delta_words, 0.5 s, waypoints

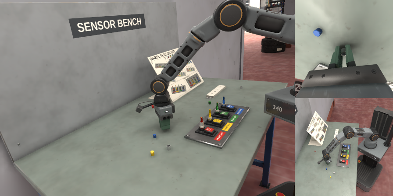R 23 413 757, 0 100 0, -21 0 98, 13. Base. Camera 435, -4 34 94, 99 13 0

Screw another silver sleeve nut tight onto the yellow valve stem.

R right 51 up 62 near 2 ccw 23 close 13 B500500500
